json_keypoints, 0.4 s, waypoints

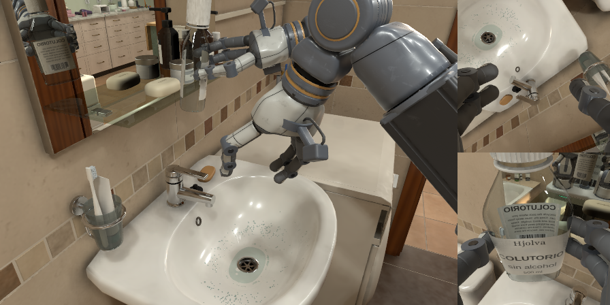R 691 -71 1278, 86 44 -25, 48 -88 9, 63, tips 0 -44 145, 12 37 147, -12 36 147. L 545 41 1164, 42 -11 -90, 68 69 23, 68, tips 0 44 145, 12 -42 147, -12 -42 146. Camera 401 440 1420, 37 -80 -48, -90 -43 0
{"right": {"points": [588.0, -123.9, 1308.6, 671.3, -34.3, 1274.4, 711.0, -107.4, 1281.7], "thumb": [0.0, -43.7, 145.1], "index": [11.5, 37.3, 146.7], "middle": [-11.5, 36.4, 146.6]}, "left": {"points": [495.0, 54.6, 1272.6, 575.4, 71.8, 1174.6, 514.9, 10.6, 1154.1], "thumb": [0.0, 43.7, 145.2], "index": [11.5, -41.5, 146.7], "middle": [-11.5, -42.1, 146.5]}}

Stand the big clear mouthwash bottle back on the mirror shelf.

{"right": {"points": [680.7, -89.5, 1330.8, 773.7, -17.0, 1290.1, 798.5, -80.5, 1290.7], "thumb": [0.0, -11.8, 138.1], "index": [11.5, 13.5, 142.0], "middle": [-11.5, 13.5, 142.0]}, "left": {"points": [495.1, 54.8, 1272.5, 575.4, 72.1, 1174.5, 514.9, 10.8, 1154.0], "thumb": [0.0, 43.9, 145.2], "index": [11.5, -41.5, 146.9]}}
